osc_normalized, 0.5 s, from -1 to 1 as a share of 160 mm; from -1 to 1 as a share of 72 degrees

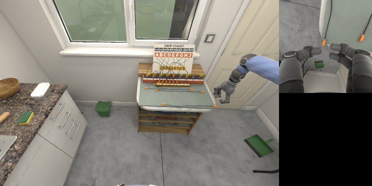R 790 -648 953, 1 1 -100, 100 9 1, 21, tips 0 -22 159, 15 21 160, -15 21 160. Base. Camera 137 -9 1713, 68 2 -73, 2 -100 -1

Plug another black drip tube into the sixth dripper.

[-0.026, -0.028, -0.004, 0.001, 0.001, -0.086, 0.72, 0.000, 0.000, 0.000, 0.000, 0.000, 0.000, 0.000, 0.000, 0.000, 0.000, 0.000, 0.000]
